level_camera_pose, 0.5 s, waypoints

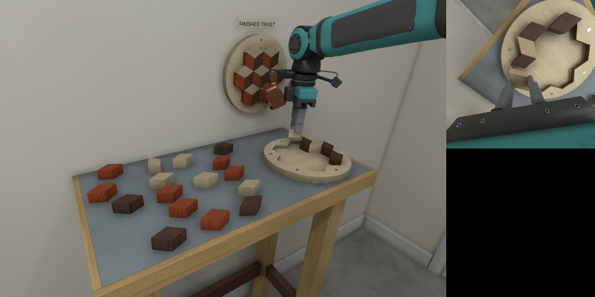R 219 267 710, 0 100 0, 3 0 -100, 29. Camera 342, 1 44 90, 100 -2 0
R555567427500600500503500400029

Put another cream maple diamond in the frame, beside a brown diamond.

R556567428500600500503500400023
